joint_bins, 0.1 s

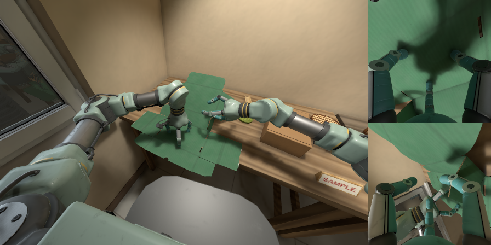R joints 80 34 -84 99 -95 32 25, 579 42 125, 31 85 -43, -78 -4 -63, 58, tips 0 -38 146, 34 12 145, -32 18 147. L joints 76 36 -75 106 -141 122 107, 478 163 17, 0 -1 -100, 16 99 -1, 95, tips 0 56 146, 50 -28 147, -47 -28 147. Torso joints 256. Base. Camera 103 23 495, 68 20 -70, 29 -96 0

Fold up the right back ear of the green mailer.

125 130 129 136 118 124 137 105 128 128 128 128 128 128 128 128 128 128 128 128 128 128 128 128 181 128 128 128 128 128 128 128 128 128 128 128 128 128
